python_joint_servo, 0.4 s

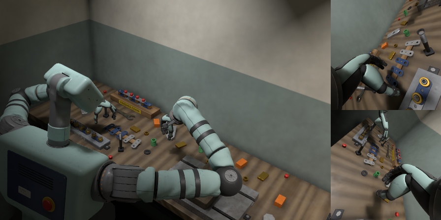R joints 66 76 -25 123 121 -89 33, 473 -185 126, 0 0 -100, 58 81 0, 26, tips 13 20 104, 17 59 105, 4 58 105. L joints 73 62 -37 129 99 -102 76, 480 120 86, -1 1 -100, -85 53 1, 68, tips 12 0 105, 18 -80 105, 4 -80 105. Torso joints 146. Base. Camera -498 -643 942, 75 37 -55, 46 -89 4
right.servo_j([1.158, 1.335, -0.441, 2.142, 2.109, -1.545, 0.575])
right.gripper.move(0.026)
right.move_thumb(0.013, 0.020, 0.104)
right.move_index(0.017, 0.059, 0.105)
right.move_middle(0.004, 0.058, 0.105)
left.servo_j([1.277, 1.081, -0.644, 2.252, 1.735, -1.782, 1.334])
left.gripper.move(0.068)
left.move_thumb(0.012, 0.000, 0.105)
left.move_index(0.018, -0.080, 0.105)
left.move_middle(0.004, -0.080, 0.105)
torso.move(0.146)
base.move(0.000, 0.000, 0.000)

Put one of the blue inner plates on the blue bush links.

right.servo_j([1.157, 1.335, -0.440, 2.145, 2.108, -1.543, 0.576])
right.move_thumb(0.012, 0.020, 0.104)
left.servo_j([1.470, 0.837, -0.962, 2.126, 1.552, -1.989, 1.925])
left.gripper.move(0.073)
left.move_thumb(0.012, 0.003, 0.104)
left.move_index(0.018, -0.082, 0.105)
left.move_middle(0.004, -0.083, 0.105)
